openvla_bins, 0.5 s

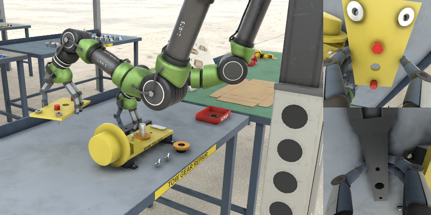R -140 85 1454, -1 95 32, 83 18 -53, 39, tips 0 -28 144, 12 28 146, -12 28 146. L -337 -3 1197, -2 95 32, -97 -10 24, 104, tips 0 59 145, 12 -62 147, -12 -62 147. Base. Camera 565, 2 -95 -32

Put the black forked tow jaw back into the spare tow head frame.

129 85 113 128 128 128 49 128 128 128 128 128 128 128 128 128 128 128 128 128 128 128 182 128 128 128 128 128 128 128 128 128 128 128 128
